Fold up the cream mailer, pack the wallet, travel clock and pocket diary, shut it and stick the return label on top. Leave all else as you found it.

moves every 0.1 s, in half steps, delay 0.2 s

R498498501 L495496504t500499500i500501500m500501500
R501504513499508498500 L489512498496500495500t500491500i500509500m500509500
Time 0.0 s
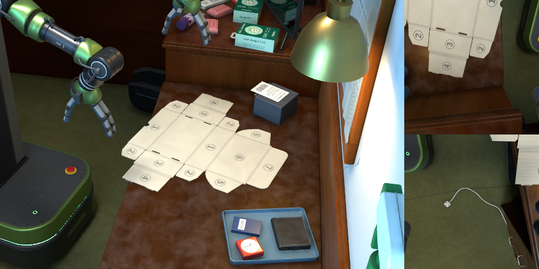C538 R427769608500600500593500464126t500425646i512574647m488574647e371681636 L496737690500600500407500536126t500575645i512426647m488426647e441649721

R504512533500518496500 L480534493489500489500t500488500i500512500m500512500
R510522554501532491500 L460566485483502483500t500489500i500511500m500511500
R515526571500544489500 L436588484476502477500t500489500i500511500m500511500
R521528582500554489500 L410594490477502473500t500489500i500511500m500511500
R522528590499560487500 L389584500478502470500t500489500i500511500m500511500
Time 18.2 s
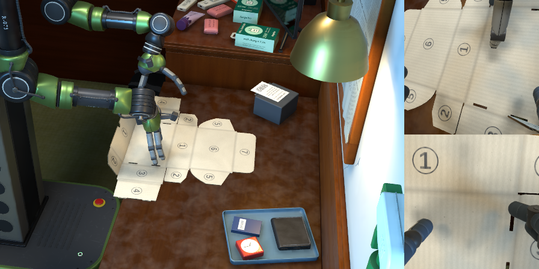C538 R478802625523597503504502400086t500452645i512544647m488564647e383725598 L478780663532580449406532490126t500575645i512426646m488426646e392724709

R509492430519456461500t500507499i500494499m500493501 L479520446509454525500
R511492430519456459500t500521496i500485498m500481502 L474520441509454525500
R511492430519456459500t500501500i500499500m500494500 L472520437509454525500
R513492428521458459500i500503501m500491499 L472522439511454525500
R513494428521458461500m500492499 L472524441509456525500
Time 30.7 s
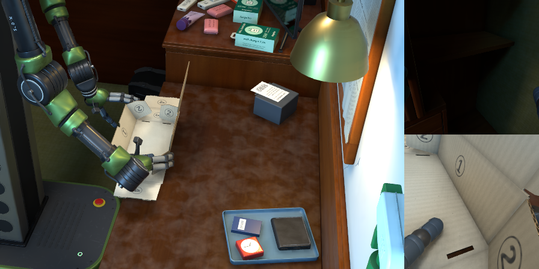C538 R479806616557537574582469452060t500461645i512538647m488538647e403723591 L442828705582557506442581511126t500575645i512426646m488426647e375714743

R496516502493502495500 L518506498500502498500t500488500i500512500m500512500
L532512498499504496500t500488500i500512500
R496516501493504493500 L546516498499504496500t500489500i500511500m500510499
L550518499499506494500t500489500i500511500m500510499
R496514501493504493500 L555516501499506494500t500489500i500512500m500510500
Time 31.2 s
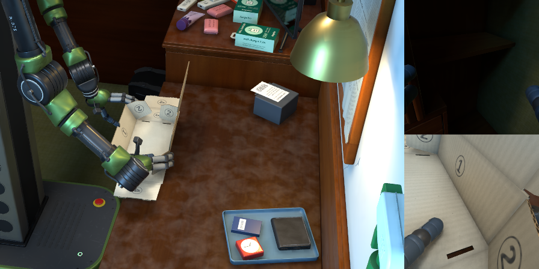C538 R479806616557537574582468453060t500461646i512538647m488538647e402723592 L444829705582557505443581511111t500565646i512437647m488437647e372715739

R496514501493504491500 L545510502497508494500t500489500i500511500m500511500
R496514501493506489500 L537498505497512494500t500489500i500511500m500512500
Rt500490501 L521472509499514494500t500489500i500510500m500511500
L513444510499516494500t500496500i500505500m500505500
Ri500496499 L507424507500514498500t500496500i500504500m500504500
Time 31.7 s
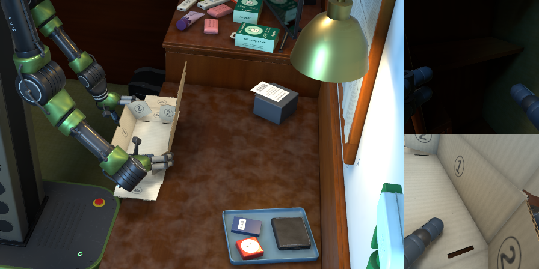C538 R479805616559535573581466451060t500461646i512538647m488538647e401723592 L453831705584554500446583513079t500549646i512453647m488452647e367717720

L506414501t500495499i500504499m500505499
R498516502493502495500 L505410491500508502500t500487498i500510499m500510499
L506406483499508504500t500499500i500499500m500501500
L504404471497508508500m500497501
L503402459495512511500i500492501
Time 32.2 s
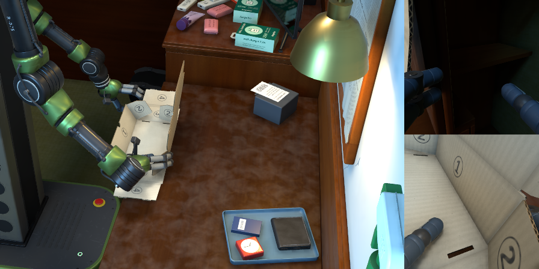C538 R479805616560535572580465451060t500461646i512538647m488538647e400723592 L454818706585553493449584517058t500538645i512464646m488463646e355713711

L501404447494514513500i500492501m500498500
L500408436492518515500i500492501
Rt500489500 L498418420493518521500i500492500
L496428406493516525500i500492500
L493450398495512525500
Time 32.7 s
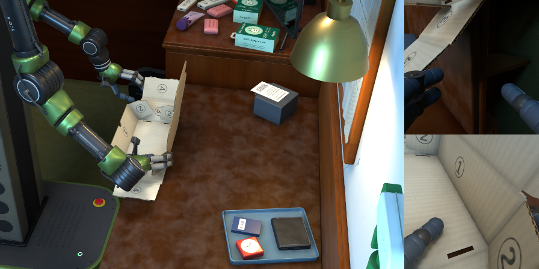C538 R479805616560534572579465451060t500461646i512538647m488538647e400723592 L454799698580559485444581519062t500540646i512462647m488460647e349708721

L489470397497508521500
L483490399496504515500
L480500408495504509500i500499500
L495504430494506499500
L516504456493508491500i500501500
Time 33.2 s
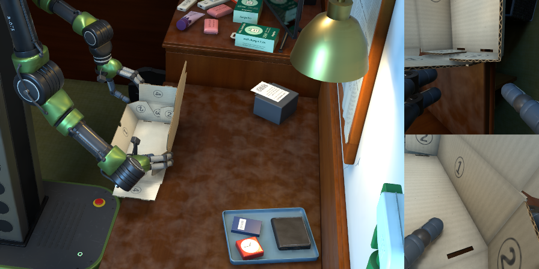C538 R479805616560534572579465450060t500461645i512538646m488538647e400723593 L452790679569568477435573520065t500541646i512456647m488460647e362710739

L533502476492514483500i500503500
L541502487493520479500
L535506489499524492500i500504500
L525512489507526509500
Rt500489501 L518512486516528526500i500504500
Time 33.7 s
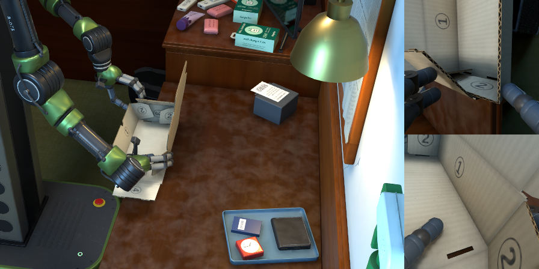C538 R479805616560534572579465450060t500461645i512538646m488538647e400723592 L454790670571564471439577520066t500541646i512456647m488460647e368712740

L514514484521528534500
L514514484525526537500i500504500
L512514486529524539500
L511516494528528533500
Rt500488500 L506516503523534525500
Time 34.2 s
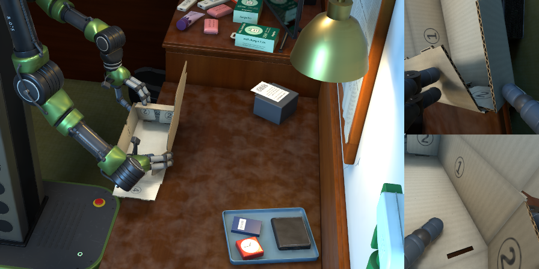C538 R479805616560534572579465450060t500461646i512538646m488538647e400723592 L458792667557574464436567537064t500541646i512460647m488460647e370717730

L500514516514542514500
L493512527507548507500
L490510532502550502500t500500499
L491510525502552500500
Ri500496500 L507510509506550503500
